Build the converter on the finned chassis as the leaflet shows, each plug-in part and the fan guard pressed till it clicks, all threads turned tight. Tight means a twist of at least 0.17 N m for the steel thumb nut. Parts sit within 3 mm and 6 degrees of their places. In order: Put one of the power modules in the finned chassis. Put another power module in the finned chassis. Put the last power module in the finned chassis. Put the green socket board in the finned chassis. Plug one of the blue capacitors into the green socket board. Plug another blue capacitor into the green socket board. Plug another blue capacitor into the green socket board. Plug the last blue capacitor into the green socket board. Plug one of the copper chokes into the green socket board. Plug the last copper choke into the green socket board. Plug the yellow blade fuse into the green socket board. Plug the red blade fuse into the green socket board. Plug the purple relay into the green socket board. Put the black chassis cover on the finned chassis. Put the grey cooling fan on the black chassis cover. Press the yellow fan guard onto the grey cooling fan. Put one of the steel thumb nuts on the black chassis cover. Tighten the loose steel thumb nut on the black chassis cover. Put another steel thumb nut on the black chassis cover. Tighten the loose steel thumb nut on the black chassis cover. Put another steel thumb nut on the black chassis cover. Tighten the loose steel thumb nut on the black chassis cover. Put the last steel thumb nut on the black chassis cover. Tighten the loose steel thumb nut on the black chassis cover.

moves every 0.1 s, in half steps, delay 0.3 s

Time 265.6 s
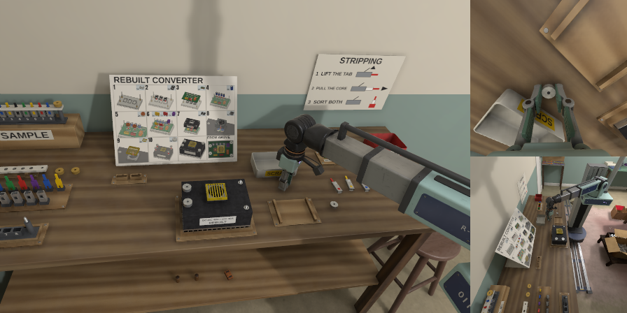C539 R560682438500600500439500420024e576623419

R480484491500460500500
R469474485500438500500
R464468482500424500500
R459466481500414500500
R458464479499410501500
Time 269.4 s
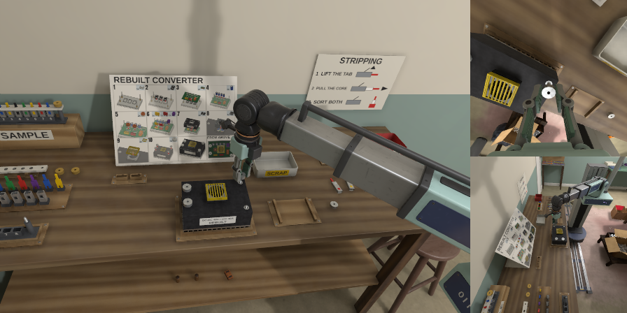C539 R520656419500600500578500562024e540600404

R500516500
R500512500
R500508500
hold
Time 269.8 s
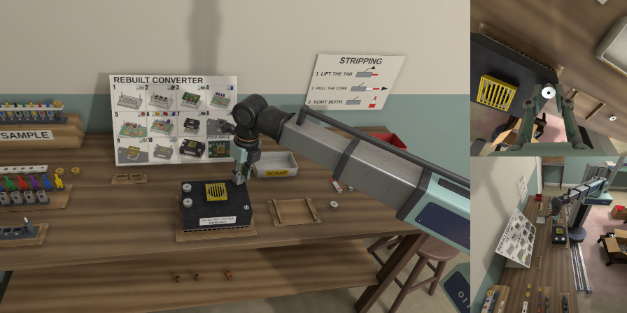C539 R520659419500600500578499562024e540603404

hold
R500504500500550500500
R500504500500598500500
R500504500499640501500
R500506500499658501500
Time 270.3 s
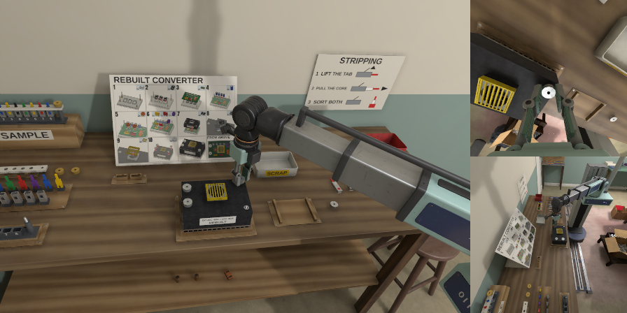C539 R520660419500600501578499562024e540604404

R500506500499664501500
R500506500500666500500
R500506500500666500500
R500506500500668500500
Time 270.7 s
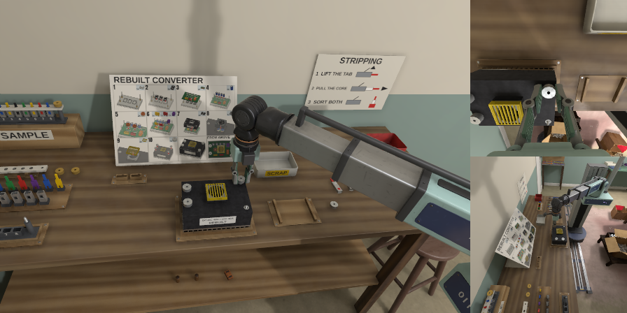C539 R520660419501600500598499519024e540604404

R500506500500668500500
R500506500500668500500
R501506499500666500500
R501506499500666500500
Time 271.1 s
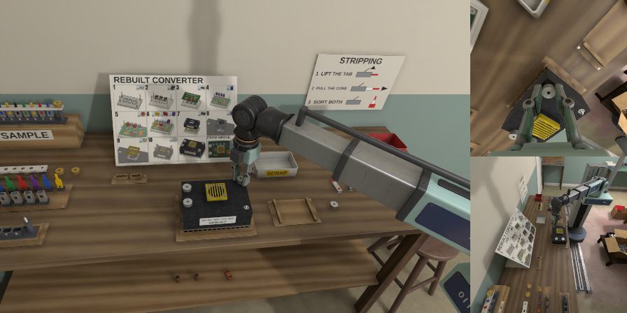C539 R520660419500600500577499436024e540604404

R501506499500666500500
R501506499500668500500
R501506499500668500500
R501506499500668500500
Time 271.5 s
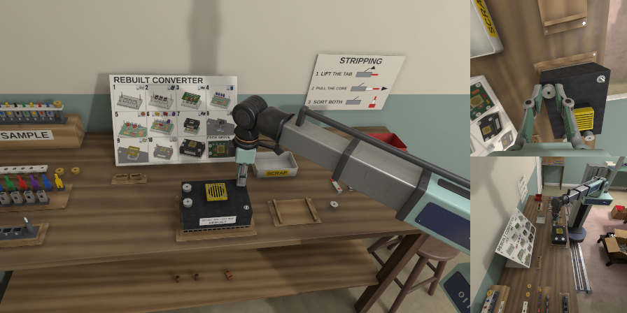C539 R520660419500600500488500401024e540604404

R500506497500668500500
R500506497500666500500
R500506497500666500500
R499506499500666500500
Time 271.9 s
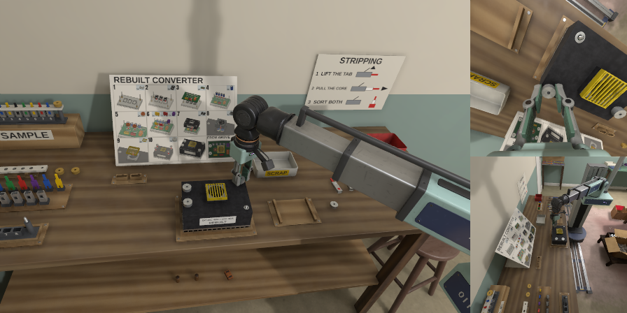C539 R520660419500600500415500447024e540604404

R499506499500668500500
R499506499500668500500
R499506499500668500500
R499506499500666500500
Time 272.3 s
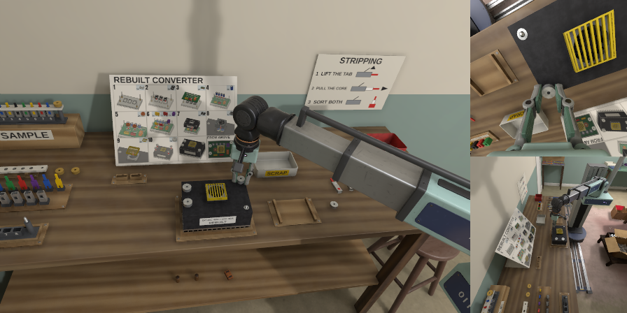C539 R520660419500600500402500522024e540604404

R499506499500666500500
R499506499500658500500
R499506499500618500500
R499506499500570500500
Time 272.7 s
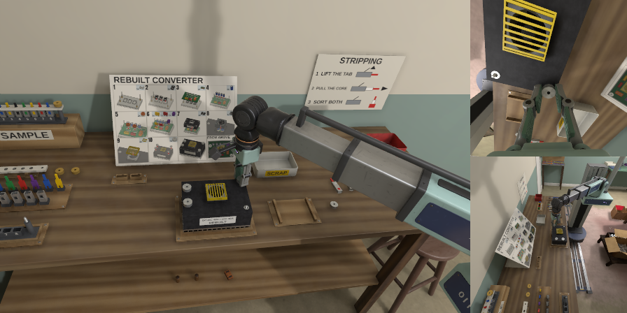C539 R520660419500600501466500594024e540604404

hold
hold
hold
hold
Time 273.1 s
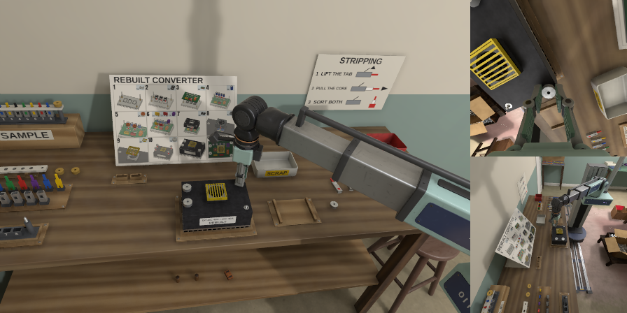C539 R520660419500600500534499594024e540604404

R500506500500502500510
R500506500500500500505
hold
hold
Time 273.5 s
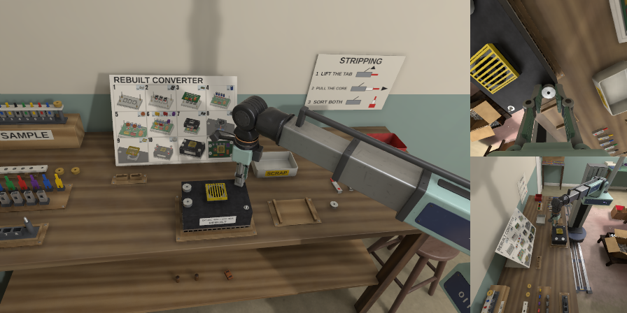C539 R520660419500600500538499592024e540604404

hold
hold
R500500500500492500500
R500500500500452500500
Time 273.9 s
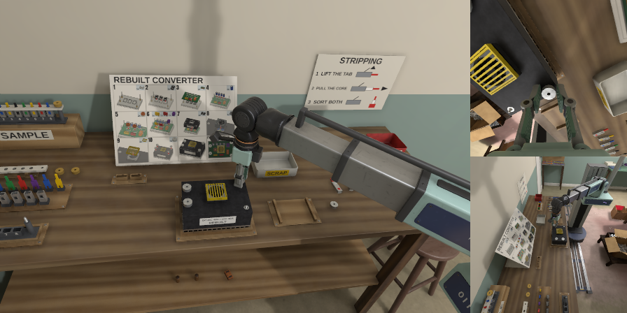C539 R520661419500600500538499592029e540604404

R500500500500404500500
R500500500500366500500
R500500500500346500500
R500500500500338500500
R500500500500336500500
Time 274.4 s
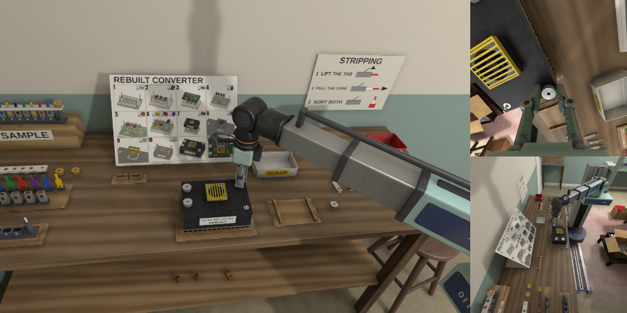C539 R520661419500600500519499598029e540604404

R500498500500334500500
R500498500500336500500
R500498500500334500500
R500500500500336500500
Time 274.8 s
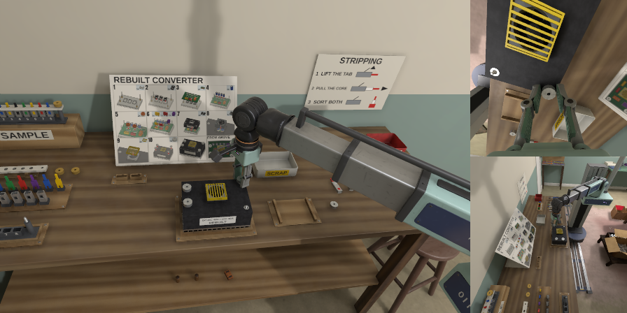C539 R520660419500600501440499580029e540604404

R500500500500334500500
R500500500500336500500
R500500500500334500500
R500500500500336500500
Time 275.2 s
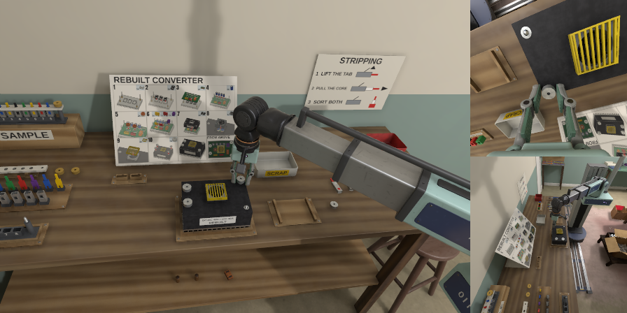C539 R520660419499600500400499504029e540604404

R500500500500334500500
R500500500500336500500
R500500500500334500500
R500500500500336500500
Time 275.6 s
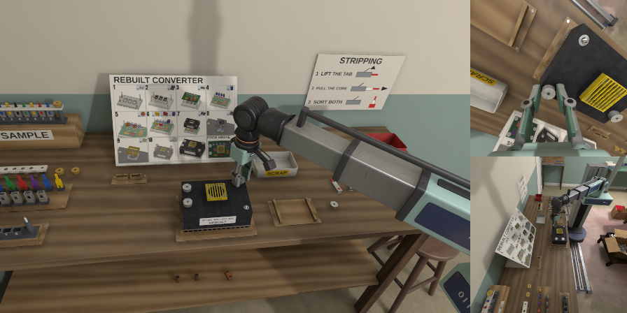C539 R520660419499600500434499425029e540604404

R500498500500334500500
R500498500500336500500
R500498500500334500500
R500500500500336500500
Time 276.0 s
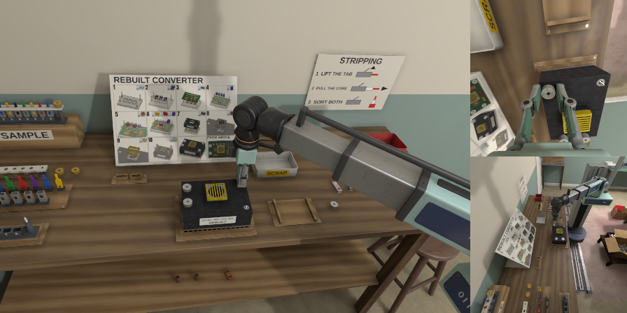C539 R520660419500600499505499400029e540604405

R500500500501334501500
R500500500501336501500
R500500500500334500500
R500500500500344500500
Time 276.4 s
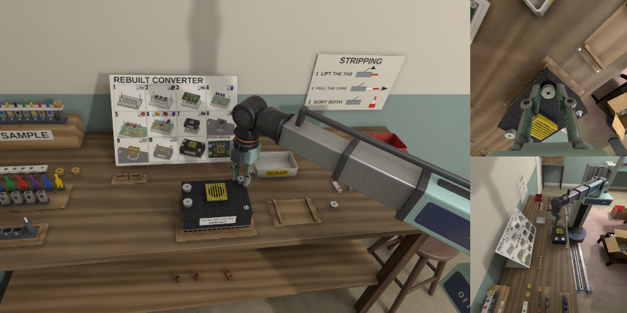C539 R520660419501600499587499450029e540604405

R500500500500384500500
R500500500500432500471
hold
hold
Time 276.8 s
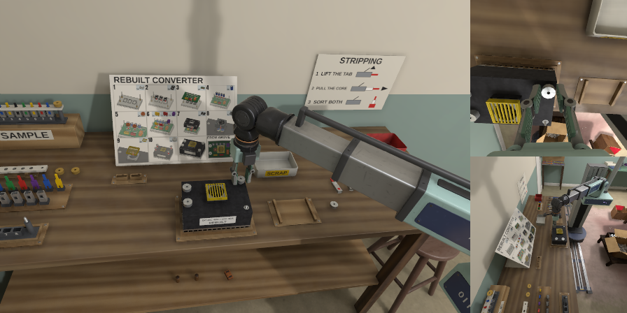C539 R520660419501600500597499525029e540604404

hold
hold
hold
R500500500500508500500
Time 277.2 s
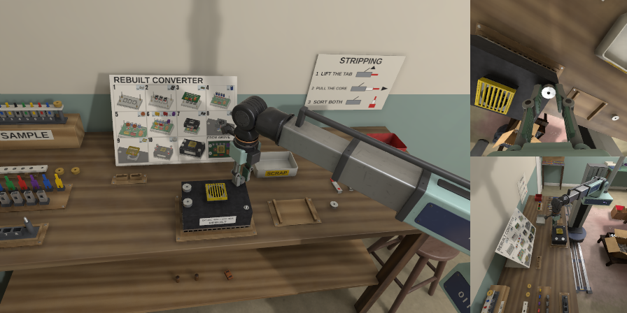C539 R520660419501600500580499561024e540604404

R500500500500548500500
R500500500500596500500
R500500500500636500500
R500500500500656500500
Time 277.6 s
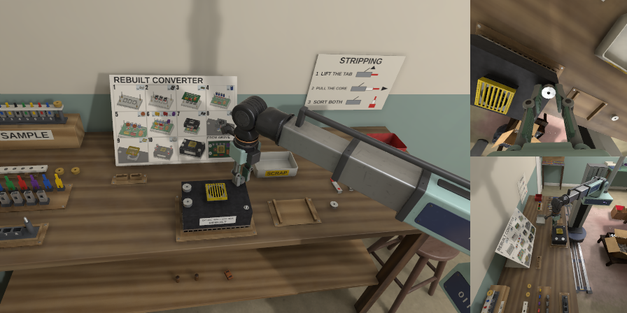C539 R520660419501600500580499560024e540604404

R500500500500662500500
R500500500500664500500
R500500500500664500500
R500500500500666500500
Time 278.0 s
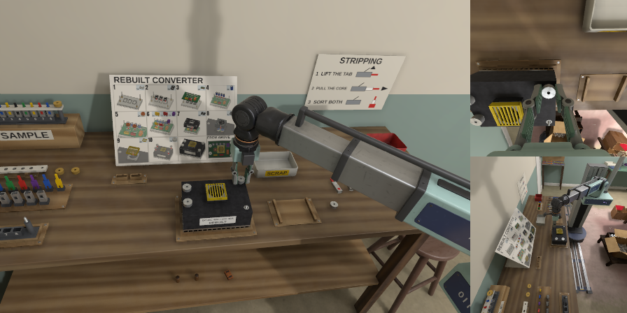C539 R520660419501600500600499506024e540604404

R500500500500666500500
R500500500500666500500
R501500499500664500500
R501500499500664500500
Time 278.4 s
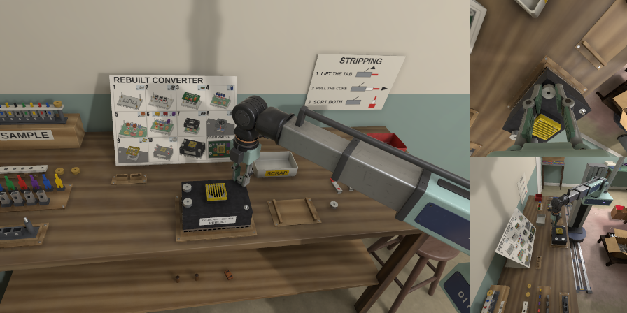C539 R520660419500600499568499426024e540604404

R501500499500664500500
R501500499500666500500
R501500499500666500500
R501500499500666500500
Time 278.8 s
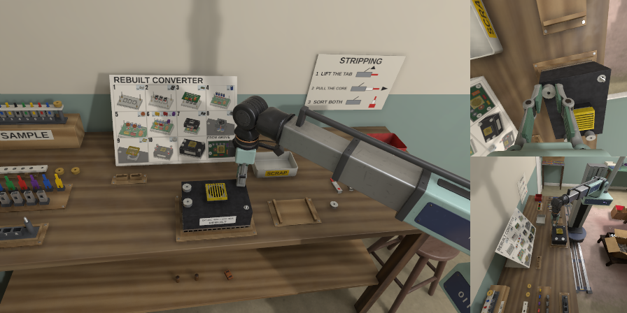C539 R520660419500600499486499401024e540604404

R500498497500666500500
R500498497500664500500
R500498497500664500500
R500498497500664500500
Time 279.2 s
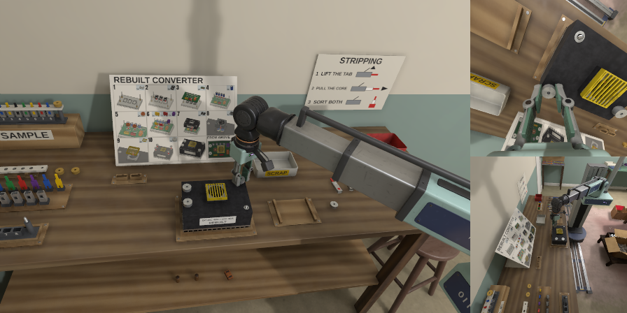C539 R520660419499600500414499448024e540604404

R499498499500666500500
R499498499500666500500
R499498499500666500500
R499498499500664500500
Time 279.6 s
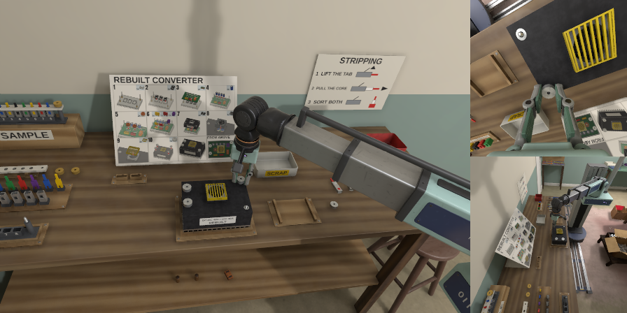C539 R520660419500600501406499533024e540604404

R499498499500664500500
R499498499500656500500
R499498499500616500500
R499498499500568500500
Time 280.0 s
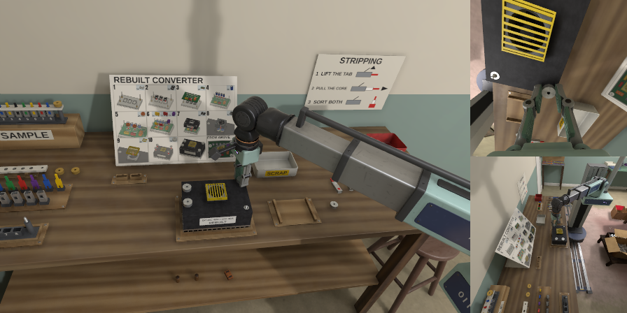C539 R520660419500600501467499594024e540604404

R500498500500530500500
hold
hold
hold
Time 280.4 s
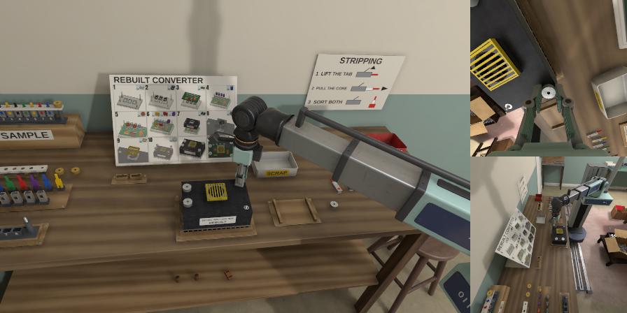C539 R520660419501600501531499595024e540604404

R499498499500500500510
R499498499500500500505
hold
hold
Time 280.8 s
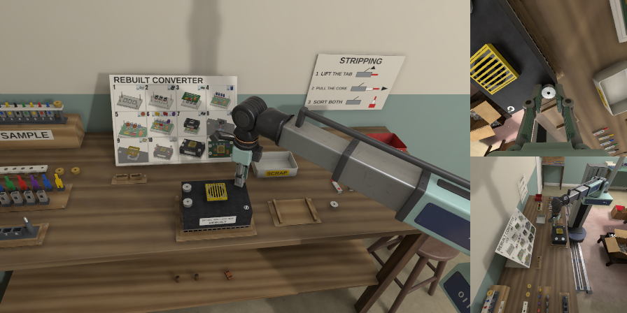C539 R520660419501600500538499592024e540604404

R501500501500492500500
R500500500500450500500
R500500500500402500500
R500500500500364500500
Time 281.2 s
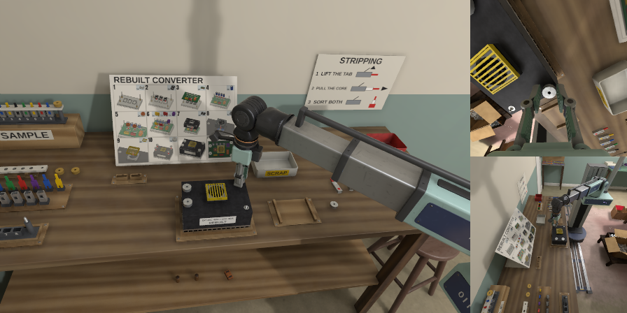C539 R520660419501600500538499592029e540604404

R500500500500346500500
R500500500500340500500
R500500500500336500500
R500500500500336500500
